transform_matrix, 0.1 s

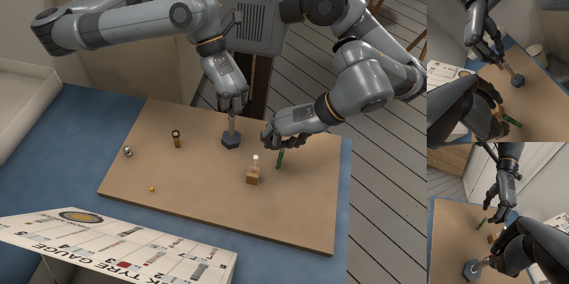R 359 60 167, 1 1 -100, 71 71 1, 3, tips 17 35 123, 24 54 124, 6 55 124, -13 41 58. L 407 195 135, 0 -2 -100, -18 98 -2, 36, tips 17 -21 124, 26 -73 125, 6 -73 125, -13 -40 67. Camera 851 171 726, -55 -18 -81, -28 96 -3
right matrix: -0.706 0.708 0.007 0.359 0.708 0.706 0.013 0.060 0.004 0.014 -1.000 0.167; gripper: 0.003; thumb: 0.017 0.035 0.123; index: 0.024 0.054 0.124; middle: 0.006 0.055 0.124; ring: -0.013 0.041 0.058
left matrix: -0.984 -0.180 0.003 0.407 -0.180 0.984 -0.015 0.195 0.000 -0.015 -1.000 0.135; gripper: 0.036; thumb: 0.017 -0.021 0.124; index: 0.026 -0.073 0.125; middle: 0.006 -0.073 0.125; ring: -0.013 -0.040 0.067

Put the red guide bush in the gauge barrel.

right matrix: -0.706 0.708 0.007 0.359 0.708 0.706 0.013 0.060 0.004 0.014 -1.000 0.164; gripper: 0.000; thumb: 0.018 0.041 0.122; index: 0.024 0.051 0.124; middle: 0.006 0.053 0.123; ring: -0.013 0.041 0.059
left matrix: -0.983 -0.182 0.003 0.407 -0.182 0.983 -0.015 0.195 0.000 -0.015 -1.000 0.135; thumb: 0.017 -0.021 0.123; ring: -0.013 -0.040 0.066
